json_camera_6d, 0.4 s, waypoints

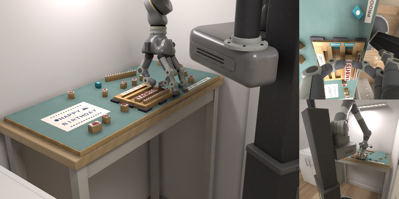R 27 -48 1318, -1 99 17, 79 11 -61, 14, tips 0 -21 158, 30 95 176, 0 16 160, -30 97 176. Base. Camera 1387, -1 -92 -39
{"arm": {"position": [0.027, -0.048, 1.318], "rotation": [0.619, -0.128, 0.775, 0.785, 0.108, -0.610], "gripper": 0.014, "thumb": [0.000, -0.021, 0.158], "index": [0.030, 0.095, 0.176], "middle": [0.000, 0.016, 0.160], "ring": [-0.030, 0.097, 0.176]}, "base": [0.000, 0.000, 0.000]}

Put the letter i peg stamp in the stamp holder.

{"arm": {"position": [0.027, -0.043, 1.318], "rotation": [0.612, -0.130, 0.780, 0.790, 0.152, -0.594], "gripper": 0.001, "thumb": [0.000, -0.020, 0.157], "index": [0.030, 0.095, 0.176], "middle": [0.000, 0.014, 0.159], "ring": [-0.030, 0.096, 0.176]}, "base": [0.000, 0.000, 0.000]}
